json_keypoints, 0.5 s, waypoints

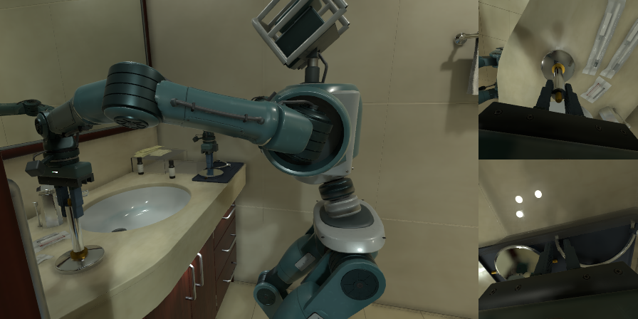R 507 -524 30, 0 0 -100, -4 -100 0, 22. L 580 277 133, 1 0 -100, 100 -2 1, 23. Base. Camera 57 767 406, 21 -94 -25, -98 -22 -2
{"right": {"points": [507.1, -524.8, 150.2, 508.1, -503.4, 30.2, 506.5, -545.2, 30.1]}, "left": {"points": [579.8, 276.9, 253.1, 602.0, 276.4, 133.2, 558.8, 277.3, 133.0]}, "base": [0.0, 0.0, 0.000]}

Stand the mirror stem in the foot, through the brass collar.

{"right": {"points": [507.8, -524.7, 139.6, 508.6, -514.3, 19.6, 507.9, -534.3, 19.5]}, "left": {"points": [579.3, 277.2, 248.0, 584.2, 267.9, 128.0, 577.1, 286.6, 128.0]}, "base": [0.1, -0.1, 0.000]}
